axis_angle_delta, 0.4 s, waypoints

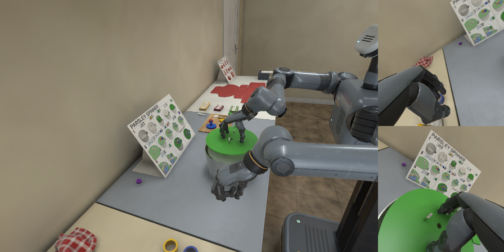R 538 192 186, 0 -1 -100, 97 -26 1, 72, tips 17 4 124, 27 86 126, 6 99 124, -16 89 121. L 475 519 189, -1 -1 -100, -97 -25 1, 23, tips 16 -27 124, 25 -67 125, 6 -67 125, -13 -40 66. Base. Camera 386 961 662, 37 -80 -47, -92 -38 -7

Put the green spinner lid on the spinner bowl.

right position: 0.1 1.8 0.0; rotation: 0.55 -0.81 0.20 0.4; gripper: 5.7; thumb: 0.0 1.3 0.0; index: 0.0 0.0 0.0; middle: 0.0 -1.1 0.0; ring: 0.0 0.0 0.0
left position: 0.0 0.0 0.0; thumb: 0.0 0.0 0.0; index: 0.0 0.0 0.0; middle: 0.0 0.0 0.0; ring: 0.0 0.0 -0.1
base: 0.0 0.0 0.0
